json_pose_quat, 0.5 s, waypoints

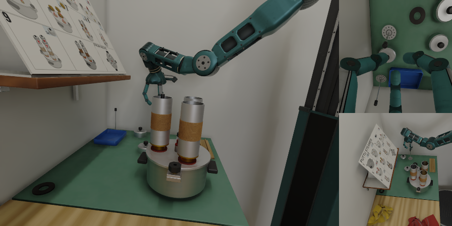R 518 -282 192, 0 0 -100, 44 90 -1, 30, tips 0 -23 153, 20 12 153, -20 11 152. Base. Camera 420 569 341, 2 -97 -22, -100 -4 7
{"arm": {"position": [0.518, -0.282, 0.192], "rotation": [0.002, -0.226, -0.974, 0.003], "gripper": 0.030, "thumb": [0.000, -0.023, 0.153], "index": [0.020, 0.012, 0.153], "middle": [-0.020, 0.011, 0.152]}, "base": [0.000, 0.000, 0.000]}

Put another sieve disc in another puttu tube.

{"arm": {"position": [0.509, -0.306, 0.179], "rotation": [0.002, -0.277, -0.961, 0.000], "thumb": [0.000, -0.024, 0.153], "middle": [-0.021, 0.011, 0.153]}, "base": [0.001, 0.000, 0.000]}
